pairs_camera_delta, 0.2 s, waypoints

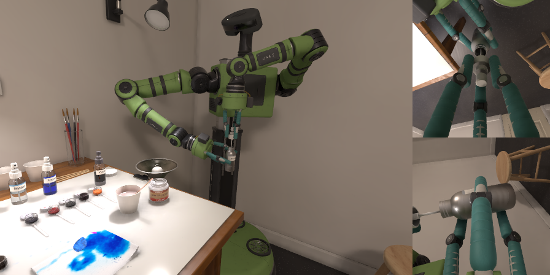R 90 81 823, 88 37 -30, -43 89 -18, 50. L 93 -12 796, -4 97 22, 48 -17 86, 24. Camera 353, 5 -97 -23

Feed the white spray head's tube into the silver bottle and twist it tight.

R: position x=-1 y=+0 z=+0 grip=-38 | L: position x=-1 y=+17 z=+4 rotation rx=+0.0 ry=-0.1 rz=+0.8 grip=-24
